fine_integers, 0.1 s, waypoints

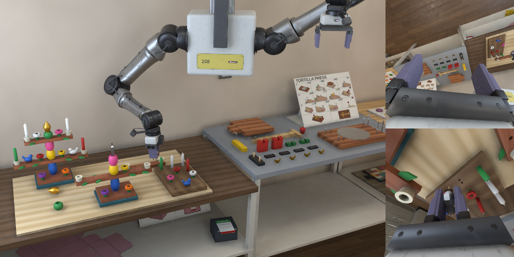R 233 -287 157, 0 2 -100, -100 5 0, 19. L 405 414 718, 0 0 -100, 0 -100 0, 94. Base. Camera 1999 90 1037, -92 -10 -39, -11 99 0
23319,-28698,15685,-21510,22660,277,1892,40524,41424,71847,31410,13,9,9400,0,0,0

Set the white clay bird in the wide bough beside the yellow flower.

25191,-31646,19234,-16376,26497,272,1357,40506,41449,71776,31419,14,6,9400,-3,6,8
